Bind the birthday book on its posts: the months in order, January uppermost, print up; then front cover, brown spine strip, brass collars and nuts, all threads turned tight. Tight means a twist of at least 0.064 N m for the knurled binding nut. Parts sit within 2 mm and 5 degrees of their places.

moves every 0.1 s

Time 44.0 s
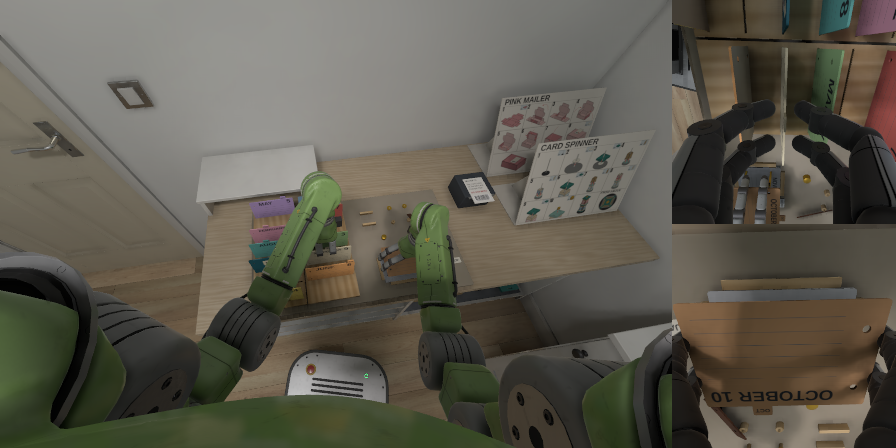C558 R556698338500600501401500484126t518419642i518581641m482581641r482418641e552634261 L491675341500600500484500599016t518516646i518484646m482484646r482516646e460622271

hold
R500499499
hold
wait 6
R500503499499500500500 L500505499
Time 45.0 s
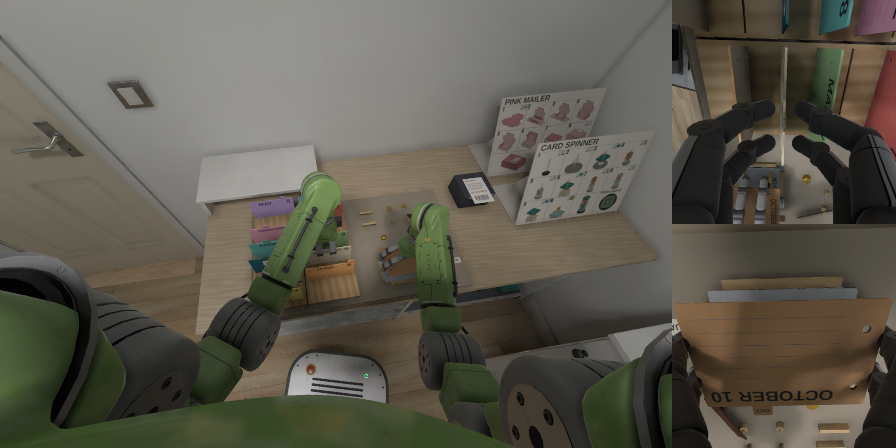C558 R557698338500600501401500484126t518419642i518581641m482581641r482418641e552634261 L491675341500600500483500599016t518516646i518484646m482484646r482516646e460622271

R500508498498500500500t500520507i500469509m500467509 L500512499
R500509499t500518506i500472508m500470508r500533509 L500521499
R500508499t500517506i500474508m500472508r500531509 L499527499t500498500i500502500m500502500r500498500
R500508499t500516505i500475508m500473508r500529509 L499525499t500496500i500504500m500504500r500495500
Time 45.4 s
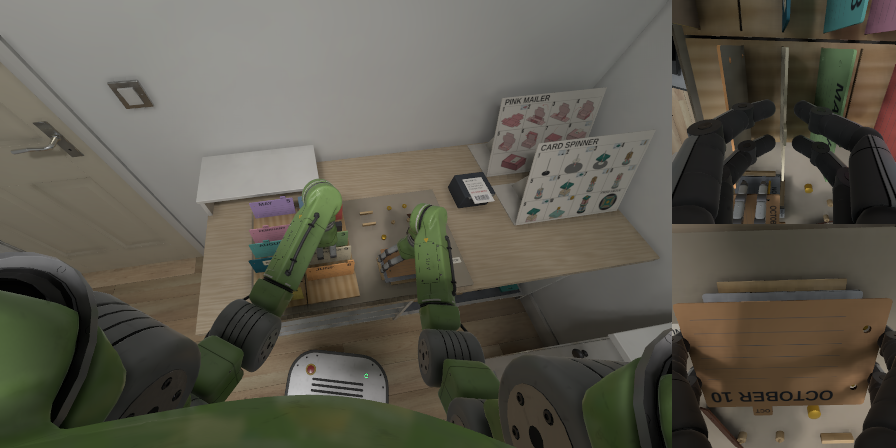C558 R557702338500600499401499484126t518419642i518581641m482581641r482418641e552635262 L491683341500600500484500599015t518516646i518485646m482485646r482516646e460624270

R500508499i500475508r500528509 L500517499i500504500
R499508499t500516506r500529509 L500508498t500496500i500504500m500504500r500495500
R499508499t500512505i500480507m500479507r500523508 Lt500496500i500504500m500504500r500495500
R500505499t500504502i500494503m500493503r500507503 Li500504500m500504500r500495500
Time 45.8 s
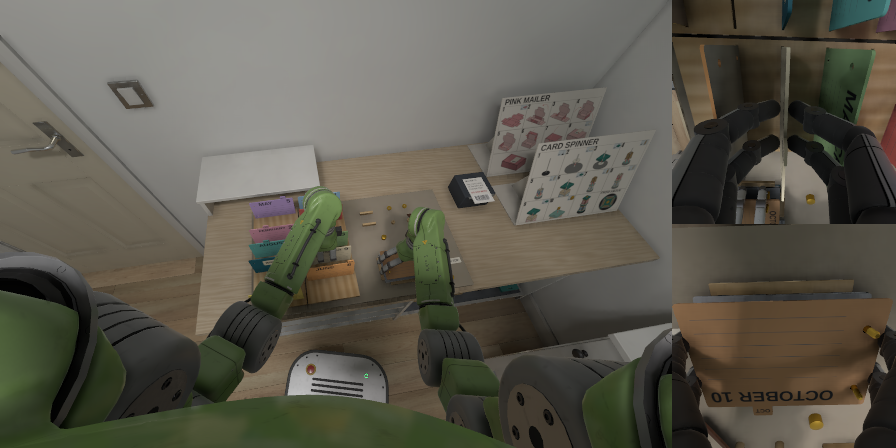C558 R557705338500600499401499484126t518419641i518581641m482581641r482418641e552635262 L491688341500600500483500599005t518510646i518489646m482489646r482510647e460626270

R500501499t500500499i500501500m500501500r500499500 Lt500496500i500505500m500504500r500495500
Rt500499499i500501499m500501499r500499499 Lt500496500i500505500m500504500r500496500
Rt500498499i500501499m500501499r500499499 Li500499500m500499500r500500499
Rt500498499i500501499m500501499r500499499 Lt500493496i500512494m500512494r500487493
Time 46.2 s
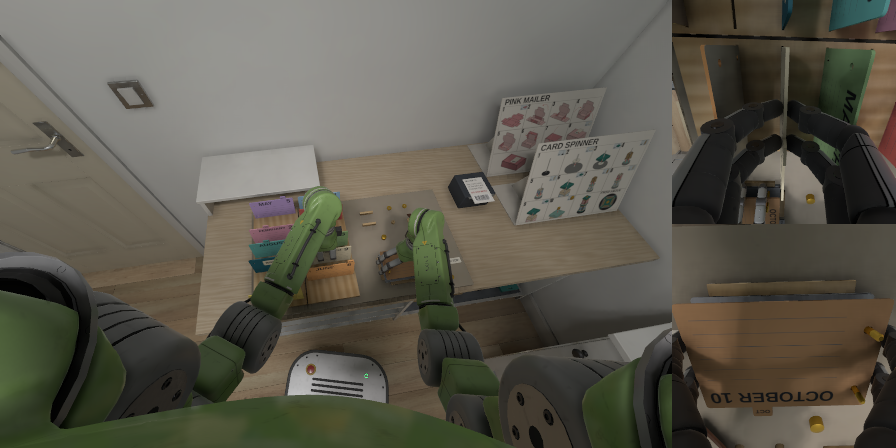C558 R557706338500600499401499484126t518417640i518584639m482584639r482415639e552635262 L491688341500600500483500599000t518507647i518492647m482491647r482508647e460626270

Rt500497498i500503498m500503498r500497498 Lt500485492i500524486m500524487r500475486
Rm500503498 Lt500480487i500533478m500533479r500468479
Rt500496497i500503498m500503498r500497498 Lt500480488i500532479m500531480r500469480
Rt500496498i500503499m500503499r500497499 Li500531480
